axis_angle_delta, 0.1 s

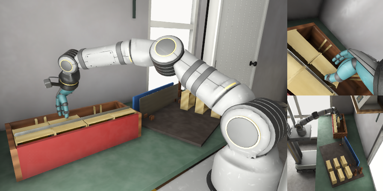R 621 222 142, -17 3 -98, 98 1 -17, 45, tips 13 10 105, 20 68 106, 6 68 106. Base. Camera -75 408 428, 74 -60 -30, -63 -78 2

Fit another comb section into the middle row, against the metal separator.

position: 0.0 -2.7 1.1; rotation: -0.08 -0.49 0.87 1.5; gripper: 4.4; thumb: 0.0 0.0 0.0; index: 0.0 0.1 0.0; middle: 0.0 0.0 0.0
